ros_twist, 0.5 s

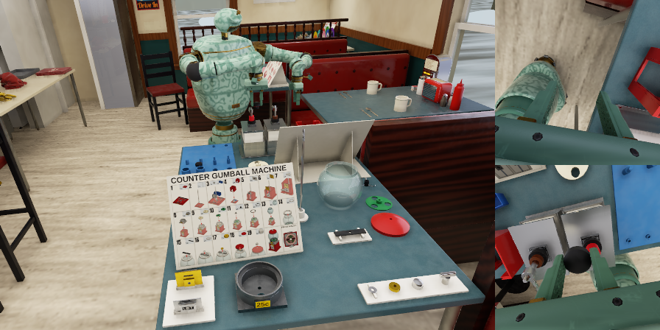R 515 -110 271, 0 0 -100, -49 -87 0, 34. L 413 265 179, 0 1 -100, 87 -49 0, 56. Base. Camera 1827 -1095 778, -73 51 -46, 59 81 -4

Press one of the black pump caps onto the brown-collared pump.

right_twist: {linear: {x: 0.034, y: 0.177, z: 0.030}, angular: {x: 0.00, y: 0.00, z: 0.00}}
right_gripper: {position: 0.000}
left_twist: {linear: {x: 0.000, y: 0.000, z: 0.000}, angular: {x: 0.00, y: 0.00, z: 0.00}}
left_gripper: {position: 0.056}
cmd_vel: {linear: {x: 0.000, y: 0.000}, angular: {z: 0.000}}
